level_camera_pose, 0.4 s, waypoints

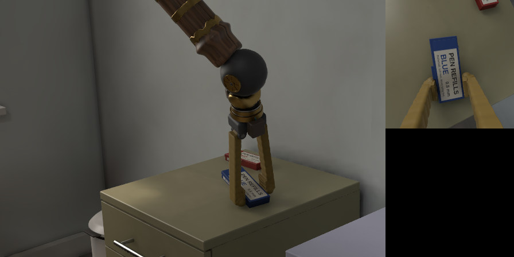R 111 522 1401, 6 93 37, 90 -21 39, 54. Camera 555, -1 25 97, 100 5 0
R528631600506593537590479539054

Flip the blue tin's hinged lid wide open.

R527632601512598518589482541044
